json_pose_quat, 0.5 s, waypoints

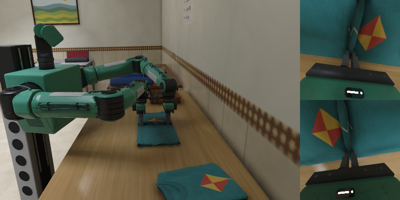R 499 112 21, 0 1 -100, 23 -97 0, 8. L 641 143 20, -1 -1 -100, -23 97 0, 8. Base. Camera 765 -989 497, -18 94 -29, 98 19 -2
{"right": {"position": [0.499, 0.112, 0.021], "rotation": [0.002, -0.993, -0.116, -0.001], "gripper": 0.008}, "left": {"position": [0.641, 0.143, 0.020], "rotation": [0.004, 0.114, -0.993, 0.003], "gripper": 0.008}, "base": [0.000, 0.000, 0.000]}

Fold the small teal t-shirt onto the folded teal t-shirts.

{"right": {"position": [0.500, 0.112, 0.061], "gripper": 0.007}, "left": {"position": [0.642, 0.143, 0.061], "rotation": [0.004, 0.114, -0.993, 0.002], "gripper": 0.006}}
